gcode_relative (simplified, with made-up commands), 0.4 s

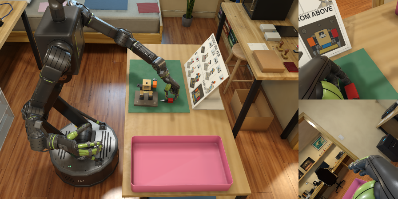R 219 -539 1097, 87 49 4, 49 -87 10, 96, tips 15 -12 123, 21 106 124, 4 106 125, -13 107 122, -28 104 102. L 602 -81 834, -12 -40 -91, -99 7 10, 15, tips 16 -25 124, 15 -66 125, 6 -44 66, -10 -40 59, -21 -39 53. Base. Camera 383 -1183 1963, 6 69 -72, 100 -4 4

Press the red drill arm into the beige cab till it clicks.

T1 G91 G1 X0.4 Y-0.3 Z-0.2
T2 G91 G1 X0.3 Y0.0 Z44.5 A-0.4 B0.0 C-4.9 S0.3
T2 M100 (thumb) -1.6 11.4 5.5
T2 M100 (index) -1.8 -9.2 5.7
T2 M100 (middle) 0.1 -1.0 -2.7
T2 M100 (ring) -0.8 -1.6 -2.9
T2 M100 (little) -0.4 -0.9 -1.0
